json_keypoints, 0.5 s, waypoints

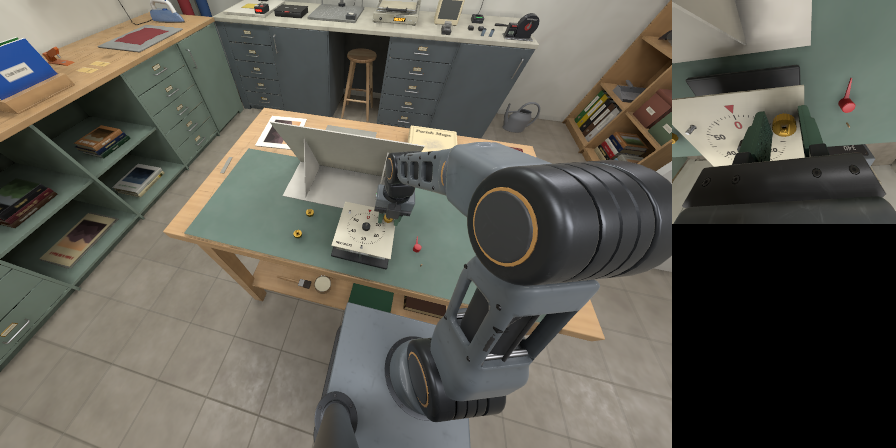R 421 131 98, 0 0 -100, 6 -100 0, 35. Camera 9 184 630, 55 14 -83, 25 -97 0
{"arm": {"points": [421.7, 130.9, 218.3, 419.8, 157.9, 98.2, 423.2, 103.4, 98.3]}}

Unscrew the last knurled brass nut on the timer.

{"arm": {"points": [421.1, 130.2, 218.1, 442.9, 145.9, 98.0, 398.5, 114.2, 98.2]}}
